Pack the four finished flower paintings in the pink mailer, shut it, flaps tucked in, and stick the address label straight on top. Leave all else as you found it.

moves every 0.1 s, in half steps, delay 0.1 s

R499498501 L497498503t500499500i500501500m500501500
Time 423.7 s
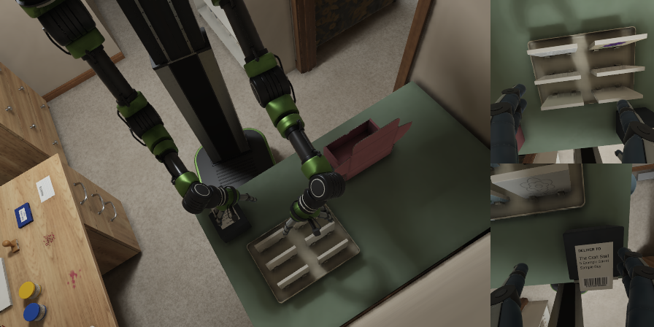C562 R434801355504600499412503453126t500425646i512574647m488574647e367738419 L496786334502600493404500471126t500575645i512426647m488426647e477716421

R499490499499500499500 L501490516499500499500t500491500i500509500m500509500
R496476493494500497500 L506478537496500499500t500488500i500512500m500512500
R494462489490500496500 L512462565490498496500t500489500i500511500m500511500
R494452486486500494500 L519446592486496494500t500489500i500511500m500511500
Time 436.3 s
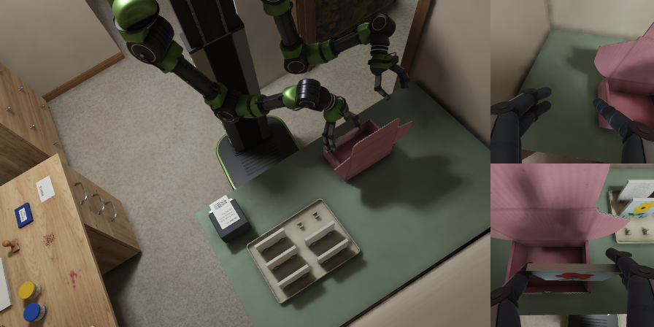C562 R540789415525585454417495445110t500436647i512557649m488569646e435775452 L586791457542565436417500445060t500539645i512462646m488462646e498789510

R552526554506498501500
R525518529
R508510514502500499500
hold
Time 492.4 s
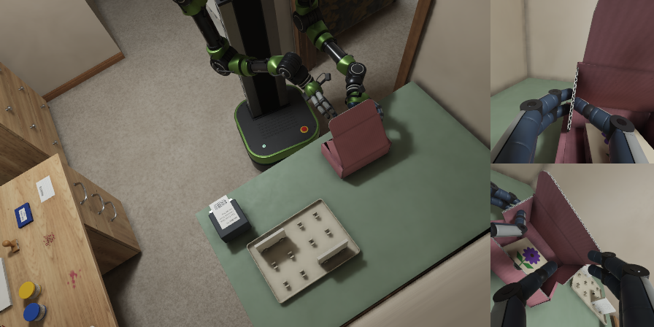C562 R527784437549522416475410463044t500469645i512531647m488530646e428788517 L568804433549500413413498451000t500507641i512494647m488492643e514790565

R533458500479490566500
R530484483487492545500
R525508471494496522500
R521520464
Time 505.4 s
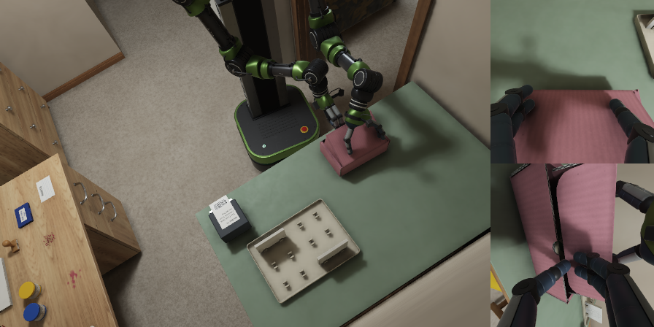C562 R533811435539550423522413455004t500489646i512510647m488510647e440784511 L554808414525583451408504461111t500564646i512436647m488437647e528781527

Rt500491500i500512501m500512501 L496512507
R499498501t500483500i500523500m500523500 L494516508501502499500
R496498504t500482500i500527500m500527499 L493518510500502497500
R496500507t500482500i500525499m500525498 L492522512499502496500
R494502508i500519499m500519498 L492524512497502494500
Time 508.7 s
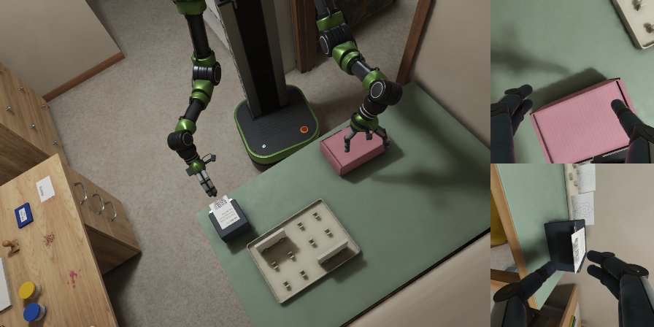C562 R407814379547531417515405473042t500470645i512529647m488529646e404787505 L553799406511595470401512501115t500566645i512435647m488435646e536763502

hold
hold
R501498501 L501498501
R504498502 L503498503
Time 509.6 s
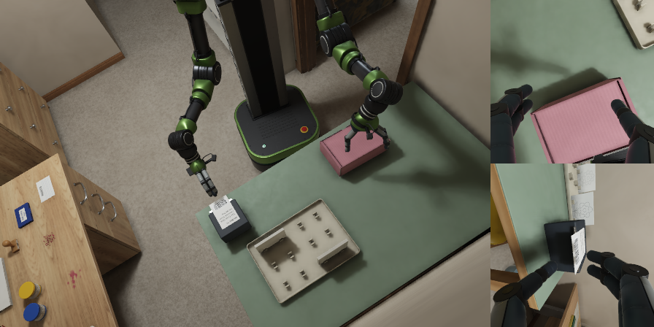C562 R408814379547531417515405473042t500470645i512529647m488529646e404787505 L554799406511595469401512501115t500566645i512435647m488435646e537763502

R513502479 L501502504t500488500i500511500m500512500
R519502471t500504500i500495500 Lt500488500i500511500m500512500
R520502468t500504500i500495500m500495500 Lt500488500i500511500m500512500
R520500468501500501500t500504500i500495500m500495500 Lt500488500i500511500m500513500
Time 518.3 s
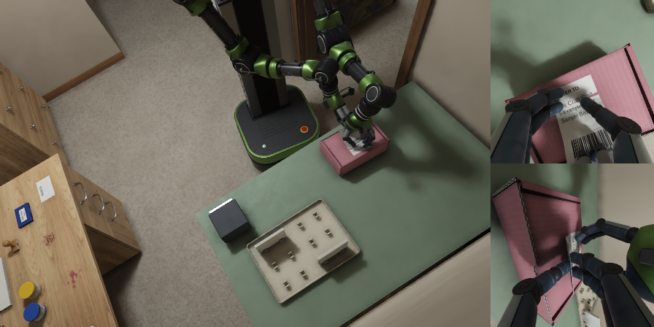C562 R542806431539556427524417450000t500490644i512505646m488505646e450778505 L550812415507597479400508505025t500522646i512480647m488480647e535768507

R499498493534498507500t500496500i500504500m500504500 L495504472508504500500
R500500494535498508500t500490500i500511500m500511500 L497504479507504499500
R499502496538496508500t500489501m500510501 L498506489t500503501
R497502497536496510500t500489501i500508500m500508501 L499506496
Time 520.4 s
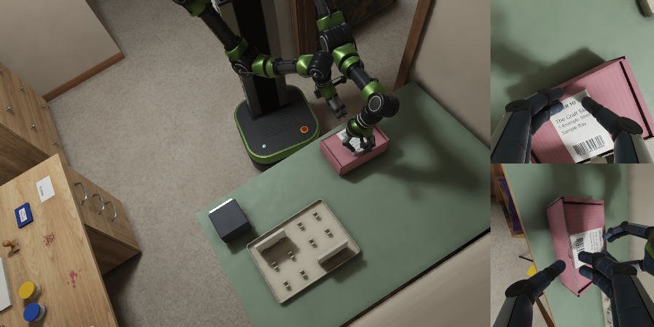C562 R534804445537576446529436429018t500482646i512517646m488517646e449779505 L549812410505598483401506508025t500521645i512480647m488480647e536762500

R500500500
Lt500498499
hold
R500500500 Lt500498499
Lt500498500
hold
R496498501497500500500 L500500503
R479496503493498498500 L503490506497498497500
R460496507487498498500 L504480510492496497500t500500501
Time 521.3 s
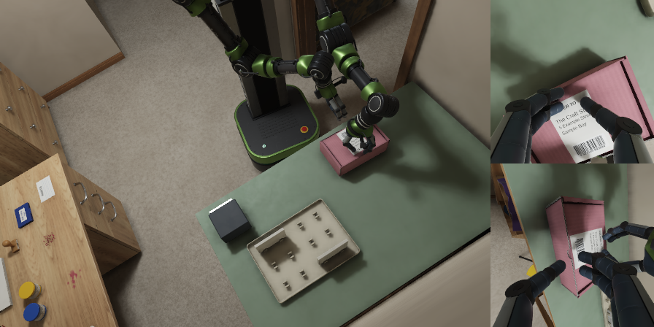C562 R534804445537576446529435430018t500482646i512517646m488517646e448779505 L549812411505598483401507508023t500520645i512480647m488480647e536762501

R442494508482496495500 L505480517482492495500
R432492512479494495500 L506488524472490493500t500502500
R426492511479494495500 L505506523478492494500
R427492510477494496500 L501516516486496497500
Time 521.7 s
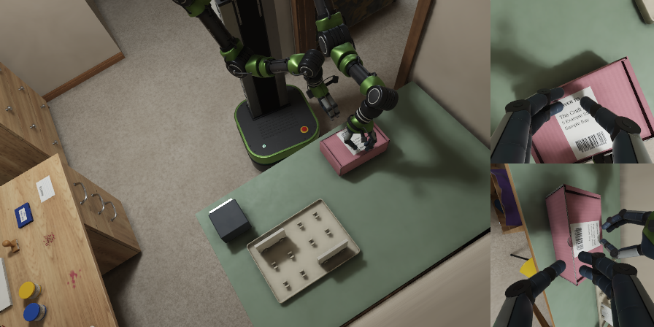C562 R524803446540568439530427438018t500482646i512517646m488517646e437785512 L551809413509596472401510502024t500520646i512480647m488480647e534770510

R429494509477494496500 L495518515
R430496507477494496500 L488512525
R435496509479496495500 L479504542
R443494509482496495500 L471504557
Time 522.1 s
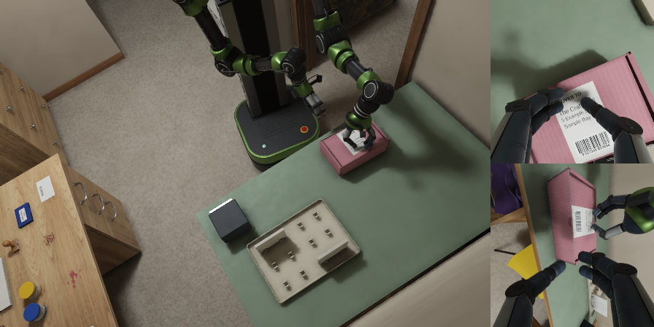C562 R512802447544559432530419449018t500482646i512517646m488517646e423789520 L550812416510594468401511501023t500520645i512480647m488480647e532774515

R463494507 L468504565
L466504567t500502501
L468504560
L470504550
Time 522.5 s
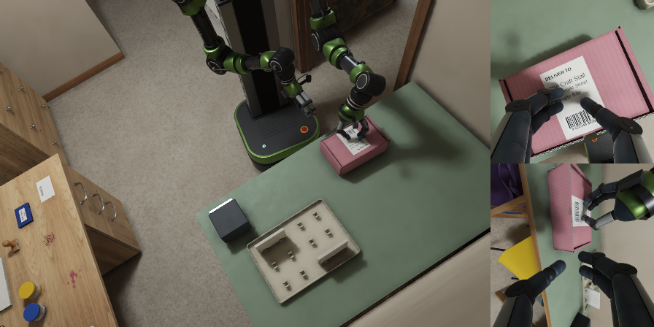C562 R506801448546553429529415455018t500482646i512517646m488517646e418790523 L544812427510594468401511501024t500521645i512480647m488480647e528780525

L471502530t500502501
R499500501 L471502510
L484502485
L500500467
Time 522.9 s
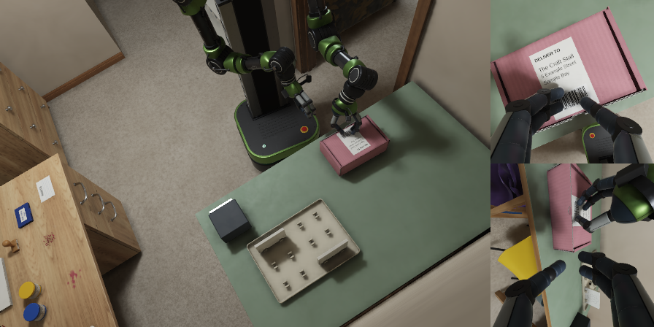C562 R506801448546554429529416455018t500482646i512517646m488517646e418790523 L540812432510594468401511501023t500520645i512480647m488480647e526782527

L516500450
L526500440
L532500435t500502501
L533500436
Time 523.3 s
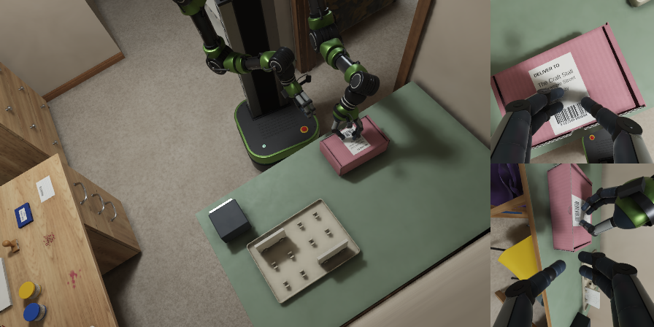C562 R506801448546554429529416455018t500482646i512517646m488517646e418790523 L542812423510595469401511501024t500521645i512480647m488480647e529777518

L530500442
L523500451
L515502469
hold
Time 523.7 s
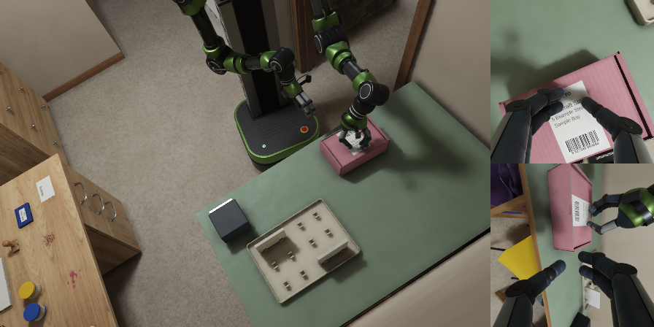C562 R506801448546554429529416455018t500482646i512517646m488517646e418790523 L547811413510595469401511501025t500522646i512480647m488480647e532771510

hold
hold
hold
R486494497t500496500i500504500m500505500 L501484501t500504500i500496500m500496500
R473490495t500487500i500513500m500513500 L503464506499498499500t500514500i500488500m500488500
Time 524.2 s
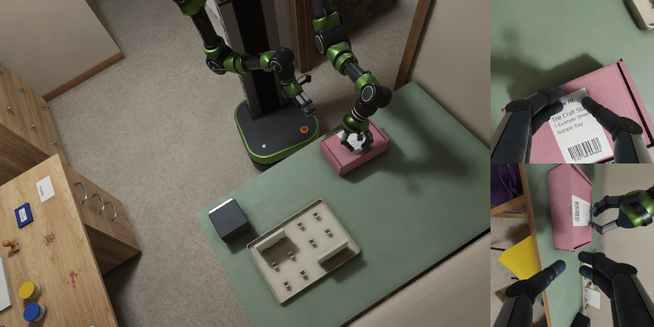C562 R506801448546554429529416455018t500482646i512517646m488517646e418790523 L548811412510595469401511501025t500522646i512480647m488480647e533771510

R462488494t500479500i500521500m500521500 L509446527492496500500t500521499i500480500m500480500
R459486497t500481500i500519500m500519500 L516442559484492501500t500516500
R459484497i500513500m500513500 L527452587477490502500t500508500
R463486499 L532462604472488502500t500502500
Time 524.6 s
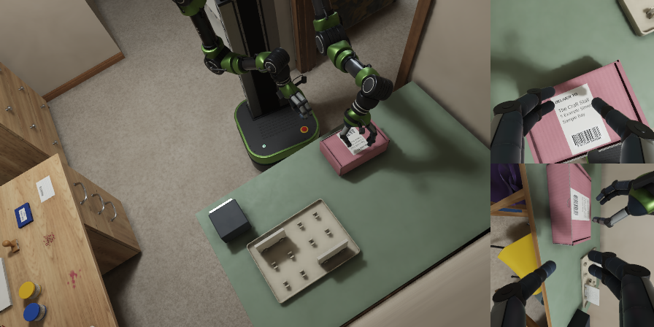C562 R500799447547554430529416455057t500462646i512536646m488536647e414790525 L550803418511592463401511497061t500541646i512463647m488463647e532776518

R476490498 L536472612470486503500
L536474612470484503500
L537476610470484503500
R497500500 L537476610469486502500
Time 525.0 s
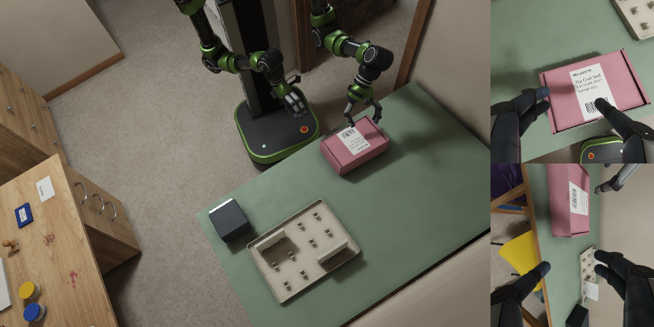C562 R496798446546554429529416455063t500459646i512540646m488540647e413790525 L557797437513584448401507487065t500541646i512460647m488460647e528786539

L536476609469486502500
L532476604470486503500
L525480586476488503500
L519484564482490501500
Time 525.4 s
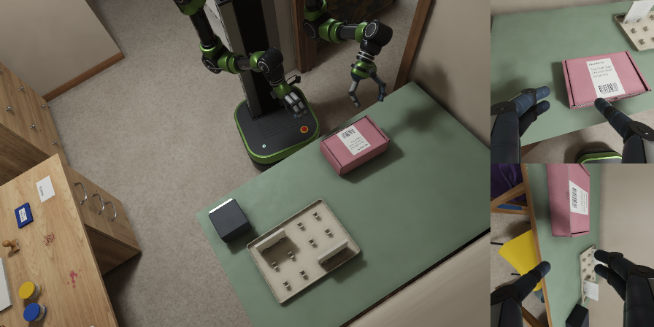C562 R496798446546554429529416455063t500459646i512540646m488540647e413790525 L563793455517573434403502478065t500542646i512460647m488460647e521790557

L511490536
L504496516
hold
L499500501500500500500
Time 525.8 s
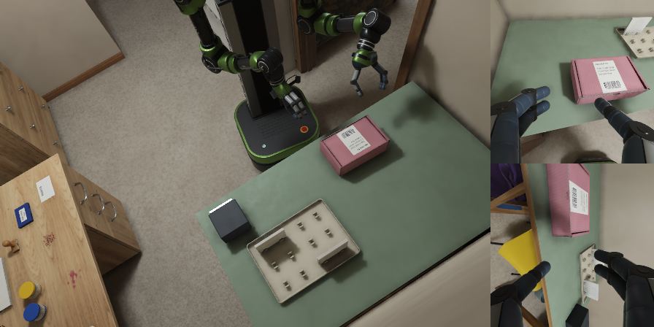C562 R496798446546554429529416455063t500459646i512540646m488540647e413790525 L565791461519569430403500474065t500542646i512460647m488460647e518790561

hold
hold
hold
hold
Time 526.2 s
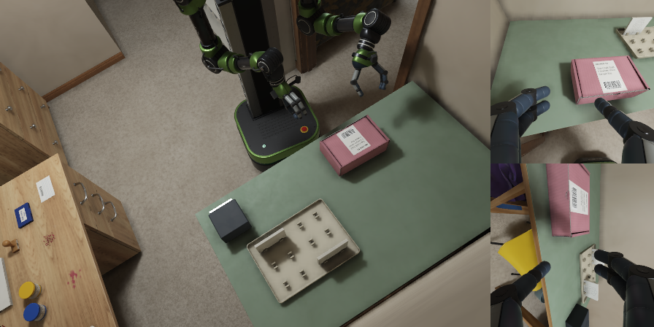C562 R496798446546554429529416455063t500459646i512540646m488540647e413790525 L565791461519569430403500474065t500542646i512460647m488460647e518790561

R497498503 L499498501
hold
hold
hold
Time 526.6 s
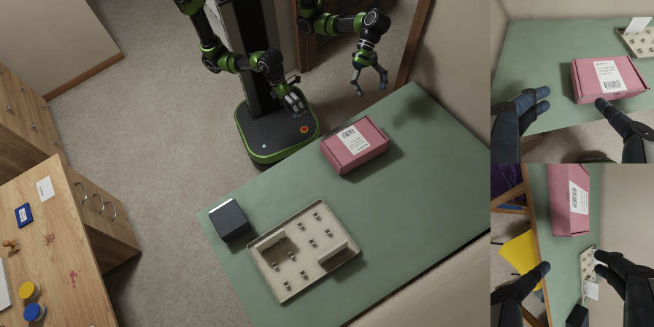C562 R496798446546554429529416455063t500459646i512540646m488540647e413790525 L565791461519569430403500474065t500542646i512460647m488460647e518790561

hold
R499500501
done
